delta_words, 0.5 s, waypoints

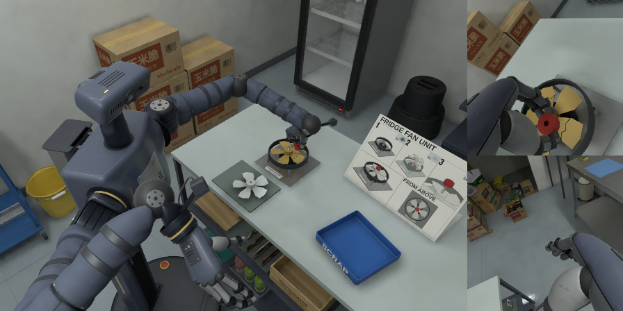R 0 641 353, 73 66 18, 10 16 -98, 96, tips 15 -12 123, 21 106 124, 4 106 125, -13 107 122, -28 104 102. L 233 1024 1116, 0 100 -1, 26 -1 -96, 24, tips 15 -26 125, 24 -64 126, 7 -66 125, -10 -43 56, -22 -42 51. Base. Camera 1961, -3 69 72, 100 4 0

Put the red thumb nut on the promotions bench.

R right 0 L right 50 down 7 near 55 cw 35 close 15t501485496i498509497m499506498r500500500l500500500 B500500500
